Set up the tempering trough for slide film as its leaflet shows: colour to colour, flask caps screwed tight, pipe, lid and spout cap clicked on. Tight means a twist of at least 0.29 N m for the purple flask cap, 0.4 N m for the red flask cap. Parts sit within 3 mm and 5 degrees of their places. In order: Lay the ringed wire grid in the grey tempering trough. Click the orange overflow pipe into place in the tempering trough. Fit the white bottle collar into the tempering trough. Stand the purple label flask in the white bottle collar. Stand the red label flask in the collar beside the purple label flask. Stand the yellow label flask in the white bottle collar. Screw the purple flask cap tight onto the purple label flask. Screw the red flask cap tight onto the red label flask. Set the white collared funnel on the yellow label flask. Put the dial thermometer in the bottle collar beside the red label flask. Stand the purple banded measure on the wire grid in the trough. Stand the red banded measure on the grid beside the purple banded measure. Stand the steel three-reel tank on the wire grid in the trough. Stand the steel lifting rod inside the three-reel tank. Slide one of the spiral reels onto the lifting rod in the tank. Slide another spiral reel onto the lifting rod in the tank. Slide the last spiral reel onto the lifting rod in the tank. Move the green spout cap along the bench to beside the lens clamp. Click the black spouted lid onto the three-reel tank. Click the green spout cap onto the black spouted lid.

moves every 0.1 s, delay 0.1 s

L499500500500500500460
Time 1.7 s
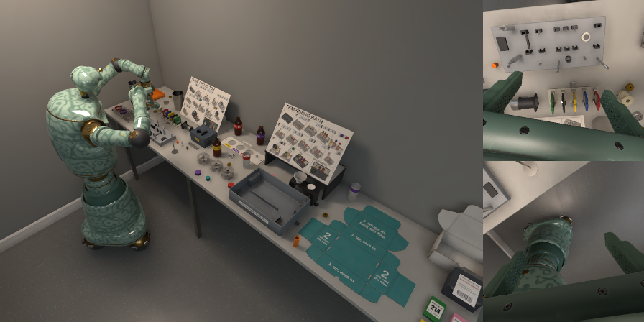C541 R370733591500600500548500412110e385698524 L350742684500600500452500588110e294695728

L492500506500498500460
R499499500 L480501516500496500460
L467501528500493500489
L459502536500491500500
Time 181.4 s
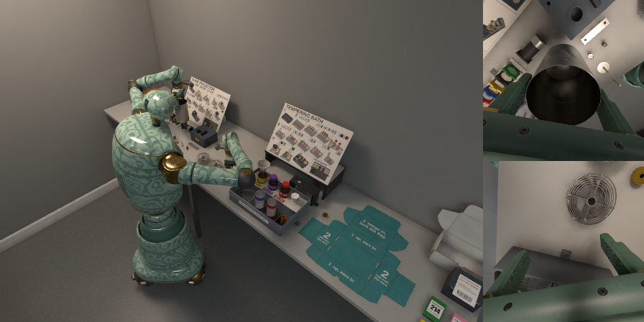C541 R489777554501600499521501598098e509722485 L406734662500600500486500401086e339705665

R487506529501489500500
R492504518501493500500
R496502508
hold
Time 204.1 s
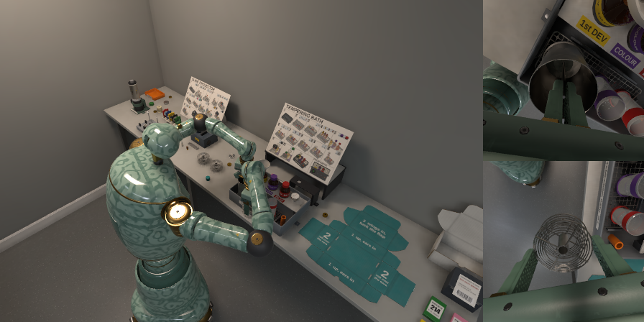C541 R515744460499600500549501587076e519706390 L511763521500600500592500461005e452700563

L500502500
L499501500
hold
hold
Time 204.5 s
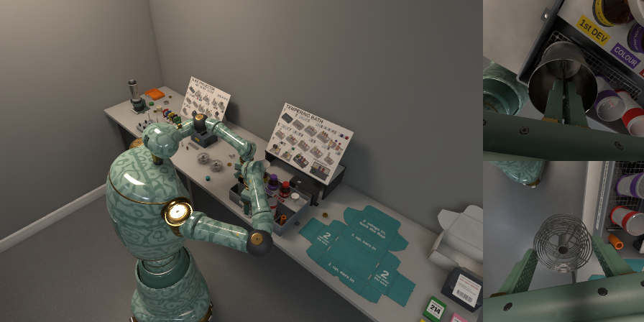C541 R515744460499600500549501587076e519706390 L511764521500600500592500461005e452701563

hold
L500500500500500500515
hold
hold
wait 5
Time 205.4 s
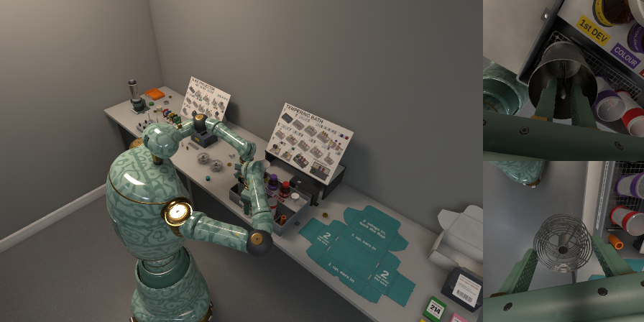C541 R515744460499600500549501587076e519706390 L511764521500600500592500461020e452701563

L499491500
L499477500
L495464505
L487458515
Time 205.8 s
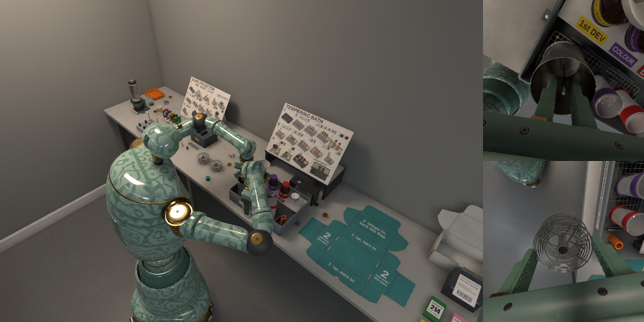C541 R515744460499600500549501587076e519706390 L511760521500600500592500461020e452698563

L477469528500498500500
L469490538500497501500e469488535
L465509543500497501500
L463517545500497501500
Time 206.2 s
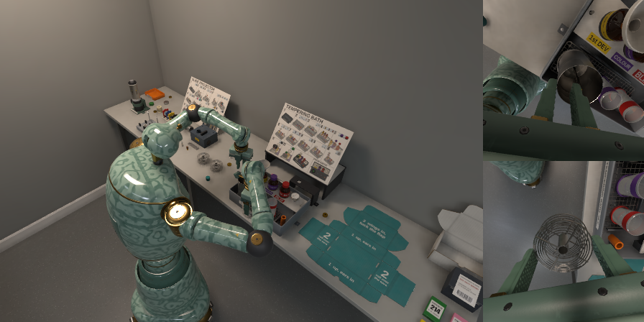C541 R515744460499600500549501587076e519706390 L502748531501600500593499463020e443691572

L462520545500496501500
L462520544500497501500
L463520544500497501500
L463520544500497501500
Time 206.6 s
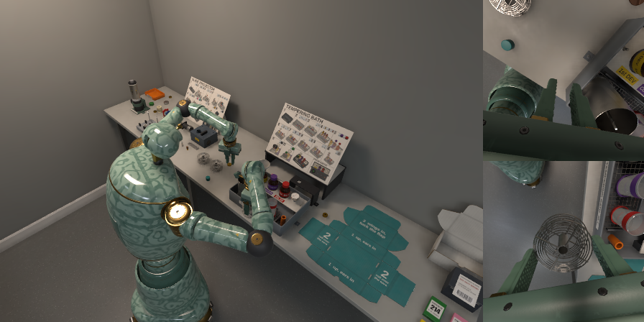C541 R515744460499600500549501587076e519706390 L487756550501600500594500467020e426695588

L463520545501496500500
L463519544501497500500
L463520544500497501500e453515516
L464519543500497501500e453514512
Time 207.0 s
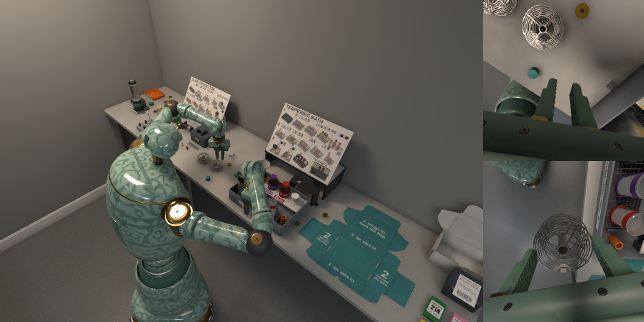C541 R515744460499600500549501587076e519706390 L472764568501600500596499471020e407702599

L464519543500497501500e455513508
L463519543501497500500e455515505
L465518541501497500500
L469516537500497500500
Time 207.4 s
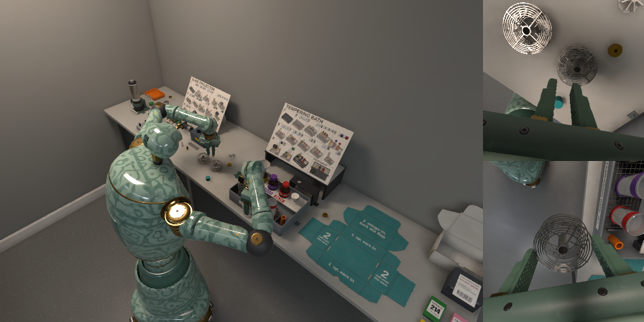C541 R515744460499600500549501587076e519706390 L457772586500600500597500476020e387708603

L475512531500497500500
L480510524
L487506515501499501500
L494503507
